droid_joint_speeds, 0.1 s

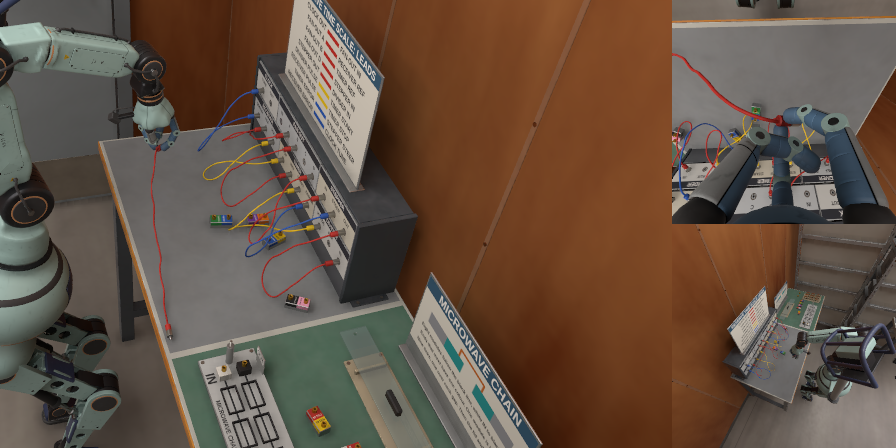R joints -14 -21 123 -3 60 -46, 289 70 214, 13 4 -99, 48 87 10, 17, tips 0 28 101, 11 1 143, -10 1 142. Torso joints 218. Base. Camera -18 -1400 1418, 36 64 -68, 92 -36 16

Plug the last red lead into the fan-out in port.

[-0.34, 0.30, -0.41, -0.20, -0.23, 0.91, 0.90, 0.000, 0.000, 0.000, 0.000, 0.000, 0.000, 0.000, 0.000, 0.000, 0.000, 0.000, 0.000, 0.00]
